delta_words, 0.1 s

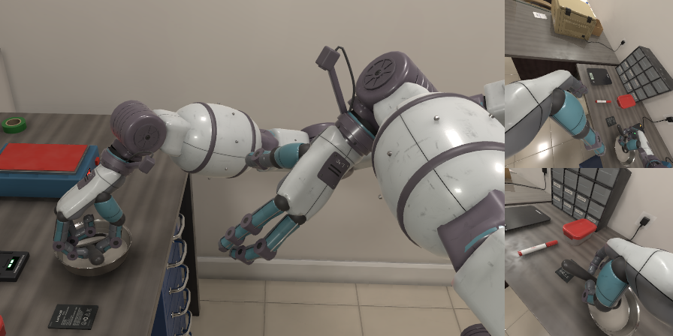R -292 744 826, 7 97 -23, -95 0 -30, 3, tips 24 40 132, 29 72 134, 9 55 79. L -9 500 668, -71 58 40, 20 -37 90, 119, tips 21 14 152, 30 -130 154, 6 -130 154. Camera 823, 0 55 83, 100 0 0

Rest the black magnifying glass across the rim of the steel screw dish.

R right 0 tipaway 0 close 3t504514494i501487493m500501499 L right 0
